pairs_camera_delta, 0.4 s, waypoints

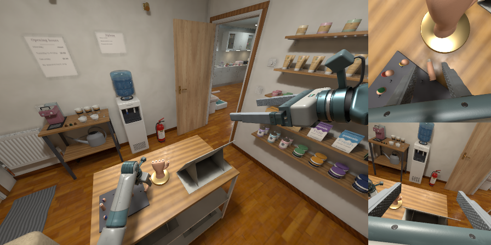R 211 -44 403, -46 -6 89, 83 -38 40, 128. L -257 406 821, 7 66 74, 97 13 -21, 56. Base. Camera 840, 0 -86 -52

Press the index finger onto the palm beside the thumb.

R: position x=+0 y=+0 z=+0 rotation rx=+0.1 ry=+0.0 rz=+0.0 | L: position x=+6 y=+33 z=+39 rotation rx=-3.7 ry=-2.4 rz=-0.5 grip=-30 | base forward=+0 left=+0 turn_left=+0.0
